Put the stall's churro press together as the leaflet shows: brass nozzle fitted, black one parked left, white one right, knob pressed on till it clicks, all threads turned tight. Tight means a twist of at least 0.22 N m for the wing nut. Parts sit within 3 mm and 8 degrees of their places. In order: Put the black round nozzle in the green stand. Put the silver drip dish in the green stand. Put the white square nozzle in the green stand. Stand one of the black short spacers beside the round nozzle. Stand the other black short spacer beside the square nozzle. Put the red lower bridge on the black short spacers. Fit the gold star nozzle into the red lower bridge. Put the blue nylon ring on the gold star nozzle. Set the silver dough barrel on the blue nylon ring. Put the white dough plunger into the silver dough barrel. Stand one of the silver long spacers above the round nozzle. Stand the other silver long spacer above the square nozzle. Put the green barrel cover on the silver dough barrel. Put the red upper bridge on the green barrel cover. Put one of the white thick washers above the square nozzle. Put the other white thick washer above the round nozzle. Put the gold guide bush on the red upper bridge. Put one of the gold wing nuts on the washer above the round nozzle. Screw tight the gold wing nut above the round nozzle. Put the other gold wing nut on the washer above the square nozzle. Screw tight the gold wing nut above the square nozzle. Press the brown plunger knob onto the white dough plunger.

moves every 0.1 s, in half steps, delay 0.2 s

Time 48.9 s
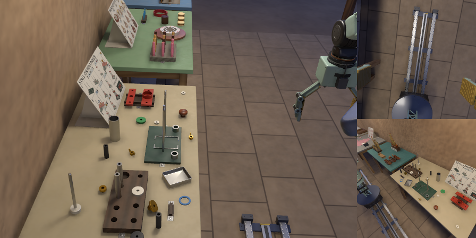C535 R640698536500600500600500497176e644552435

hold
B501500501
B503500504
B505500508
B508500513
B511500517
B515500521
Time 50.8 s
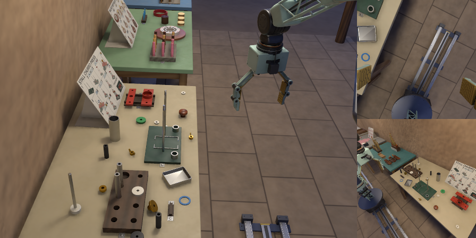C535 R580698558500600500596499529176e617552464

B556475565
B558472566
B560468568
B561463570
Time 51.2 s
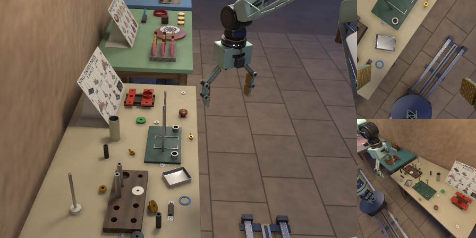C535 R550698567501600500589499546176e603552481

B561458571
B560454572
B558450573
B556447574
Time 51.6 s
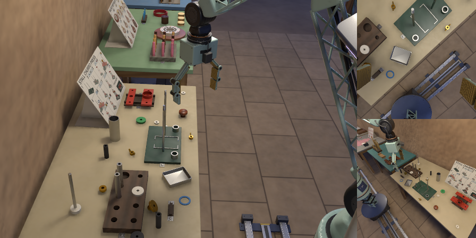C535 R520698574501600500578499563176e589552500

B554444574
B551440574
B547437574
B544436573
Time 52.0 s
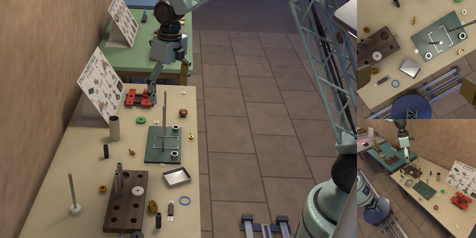C535 R493698575501600501563499578176e577552517

B540435572
B535434572
B530434571
B526435569
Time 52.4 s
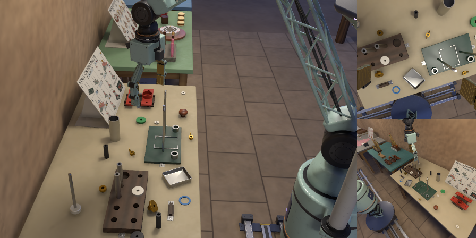C535 R475698572501600501545499589176e568552533

B523437568
B518439566
B513442563
B510445560
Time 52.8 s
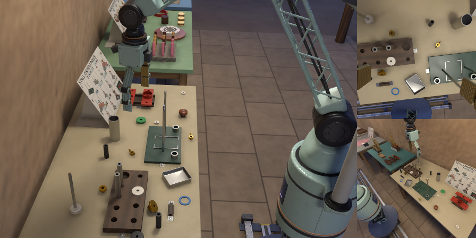C535 R465698564500600501526499597176e564552545

B508448558
B505451555
B503455553
B501459550
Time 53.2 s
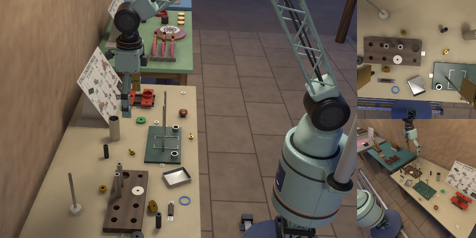C535 R462698554500600501508499600176e563552553

B499463546
B498467543
B497470539
B496474535
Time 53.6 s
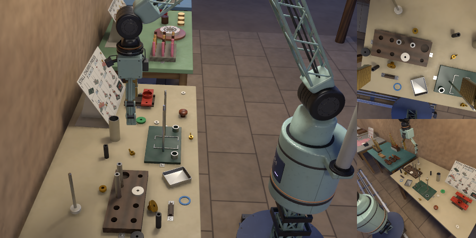C535 R464698543500600501493499600176e564552557

B497478531
B497481527
B497484524
B497487519
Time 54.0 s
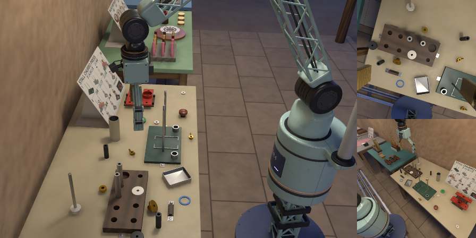C535 R468698535500600501483499599176e566552559

B497490515
B498493511
B499496506
hold
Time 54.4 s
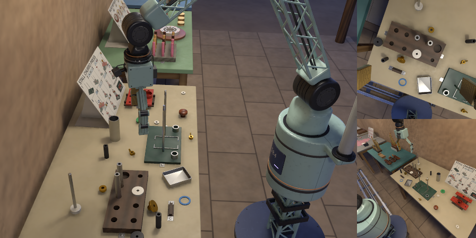C535 R471698530500600500477500597176e568552560

hold
hold
hold
hold
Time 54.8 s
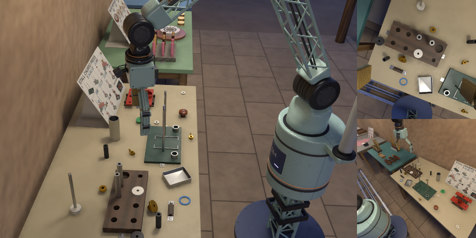C535 R472698529500600500476500597176e568552560

E497500
E482500
E455501
E422501
E390502
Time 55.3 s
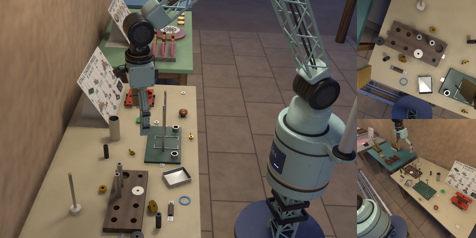C535 R472698529500600500476500597176e568552560

E365502
E347502
E339502
E341502
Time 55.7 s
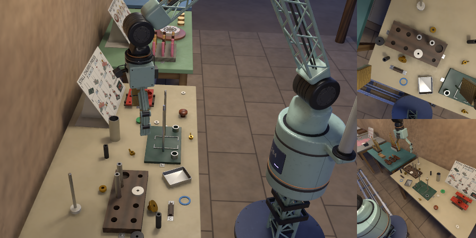C535 R472698529500600500476500597176e568552560

E352502
E373502
E402501
E438501
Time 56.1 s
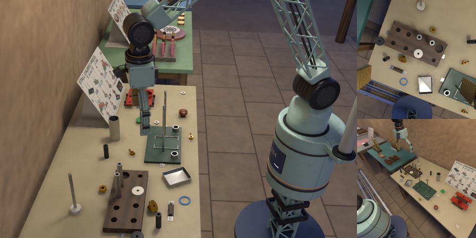C535 R472698529500600500476500597176e568552560

hold
hold
hold
hold
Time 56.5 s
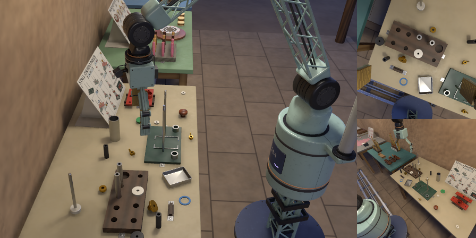C535 R472698529500600500476500597176e568552560

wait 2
R507496510500502500500
R515492523501504502500
R530482543499506504500
R544476562498510507500
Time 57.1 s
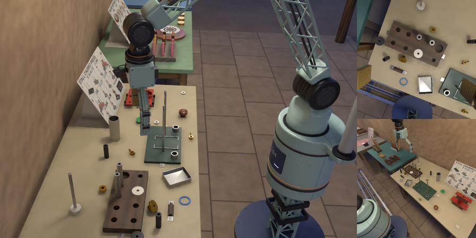C535 R472698530500600500477500597176e569552561

R555468579498512507500
R562464588500514506500
R563464590500514506500
R565464591502516506500
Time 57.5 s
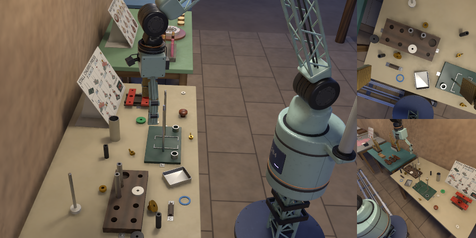C535 R481693542495600499483500599176e581545568

R563464592502516506500
R563466590504514505500
R565464591504514505500
R562464590504514505500
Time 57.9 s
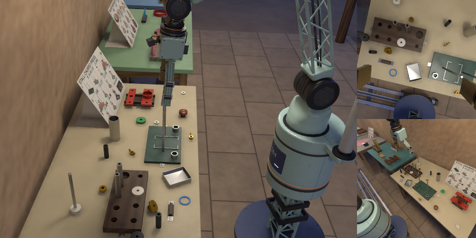C535 R494686561489599498494501600176e601536578

R563464590504516505500
R562466588506516505500
R544476564505510503500
R517490530
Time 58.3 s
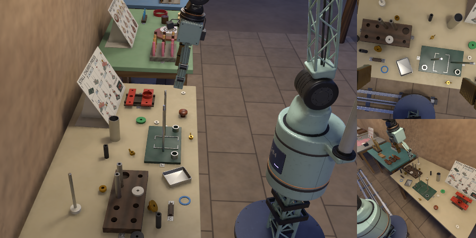C535 R507678580483598499504502600176e621532585

hold
R499500498
hold
hold
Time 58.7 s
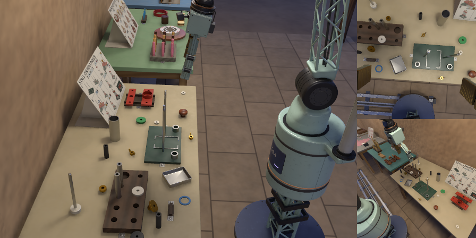C535 R513675588481598500508502600176e630530586

hold
R500508500e498508499
R500520500e498520501
R500536500e498534501
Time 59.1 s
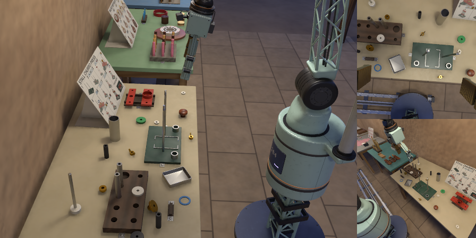C535 R513675588481598502508500600176e630530586

R500546500e496542499
R500554500e494544500
R498550501e496544499
R500542500e500544500
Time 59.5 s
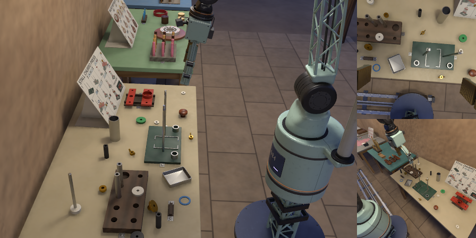C535 R513682588482598502508500600176e629536586

R500542500e502544499
R500542500e502544499
R500544500e500544500
R500542500e500542500
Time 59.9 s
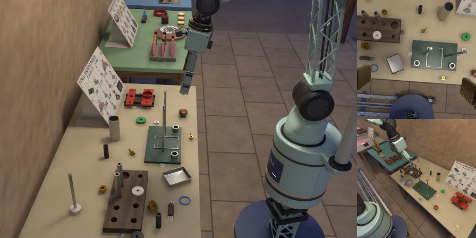C535 R513692588482598502508500600176e628546586

R500540500e500542500
R500540500e500542500
R500538500e502542499
R500530500e508542500
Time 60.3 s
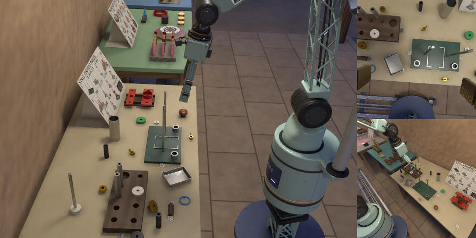C535 R513701588482598502508500600176e628555586

Re506526500
hold
hold
hold
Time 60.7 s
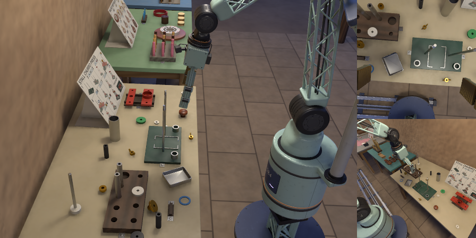C535 R513707588481598502508500600176e629562586

hold
R497506490500504500460
R492514480500506500460
R484526459499512498460
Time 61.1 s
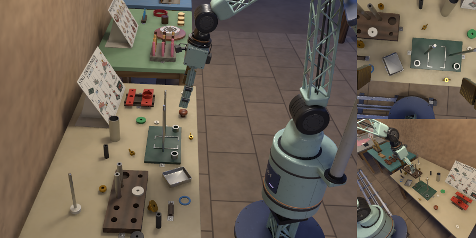C535 R513707588482598502508500600176e629562586

R477536438499516498460
R469544419499520498460
R468550407499524498460
R464554402498526499460
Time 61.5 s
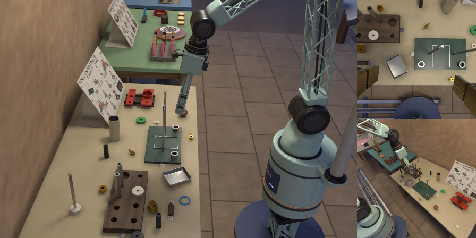C535 R510711580483598503517500599146e623563584

R464554400496526501460
R465552404496524501467
R464552402494524500500
R464554402494524500500
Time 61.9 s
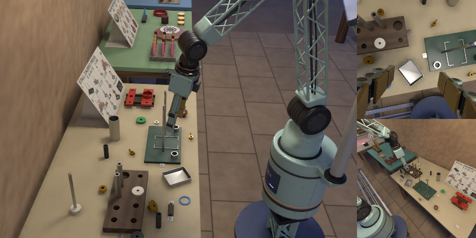C535 R503722560485599508535498594089e606567576

R464554402494524500500
R464554400494526500500
R464554402494526502500
R464554402494524502500
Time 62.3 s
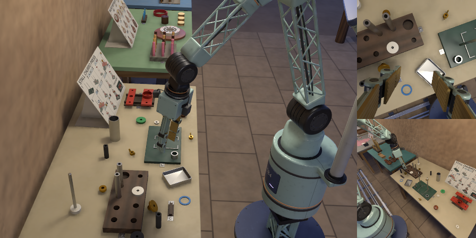C535 R495733540488599510552498585070e589573564

R464554402494524502500
R462554403494526500500
R464554402494526500500
R464554402494524502500
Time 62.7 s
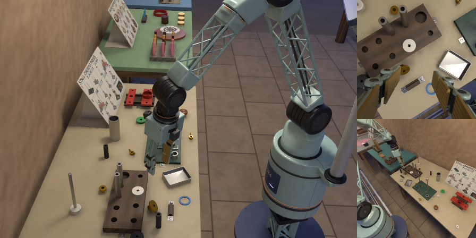C535 R488745519491599511567498574070e575582550

R464554402494524502500
R462554403494526502500
R464556407494526502500
R468556414494522502500
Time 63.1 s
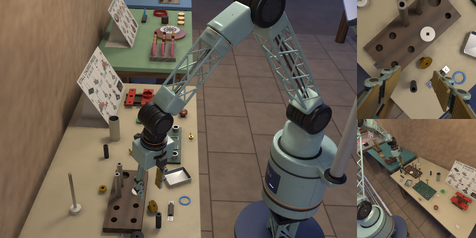C535 R481756499494599512580498560070e562594535

R472552427494518502500
R476546440494514502500
R482538453495512504500
R487526471495508504500
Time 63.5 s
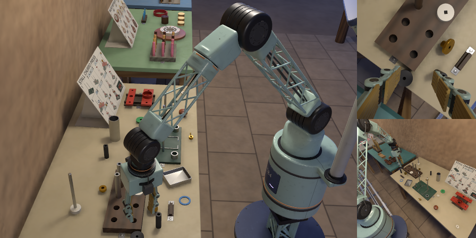C535 R474767481497599512589498546070e552608522

R493516483
hold
hold
hold
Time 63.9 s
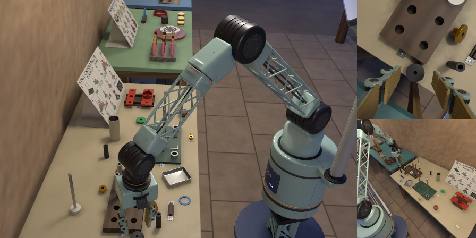C535 R471773474497599511592499540070e549614517

R500500500
hold
R499508498
R501518498
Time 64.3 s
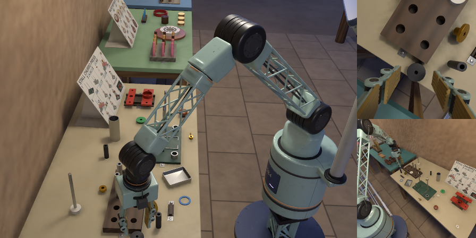C535 R471774474496599510592500540070e549613517

R501534498
R502542499
R500544500
R500534500
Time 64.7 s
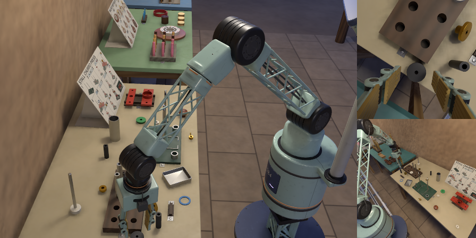C535 R472777473496599510592500540070e548615516

R500522500
R500516500
hold
R500504500
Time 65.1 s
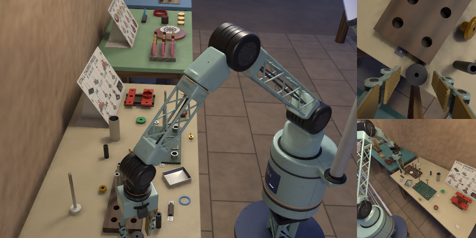C535 R472785473496599510592500540070e545619514

hold
hold
R500500500500500500460
R500500500500500500460
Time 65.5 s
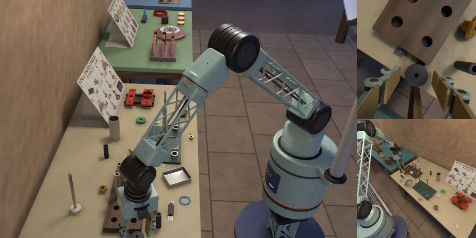C535 R472786473496599510592500540070e545620514

R500500500500500500460
R500500500500500500460
R500500500500500500460
R500500500500500500490
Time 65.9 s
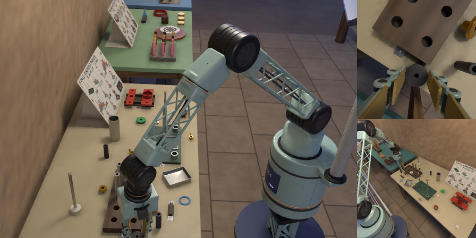C535 R472786473496599510592500540049e545619514

R500498500500500500490
R500486500500500500490
R500470500
R501448504
R503432510
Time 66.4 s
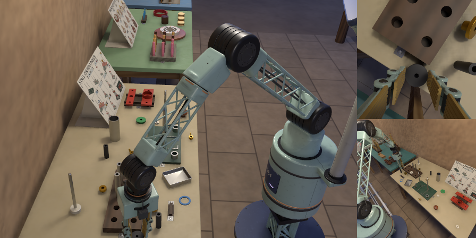C535 R472785473496599510592500540048e545619514

R507428525
R513440544
R518458568
R523470583501498498500
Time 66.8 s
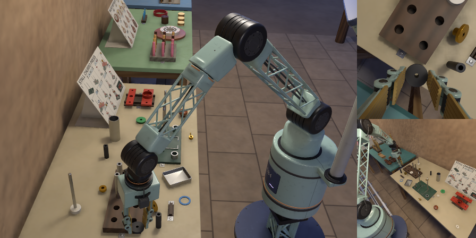C535 R472772476495599509592501540048e550611519

R527482598501498498500
R532490607
R533496611501498498500
R533498611
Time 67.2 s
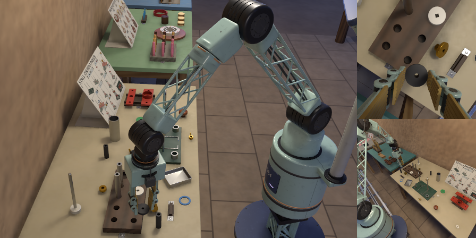C535 R478765495495600508591501541048e557599534

R531498612504498499500
R531498612504498499500
R532500614
R532500614503498497500
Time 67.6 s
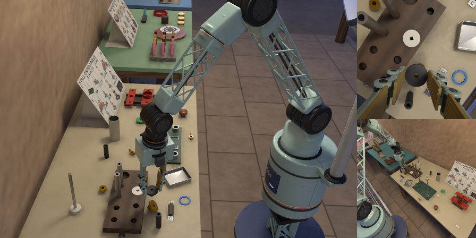C535 R484765515495600507590502543048e560593544

R533498611
R533498611506498498500
R531498610506498498500
R531498612
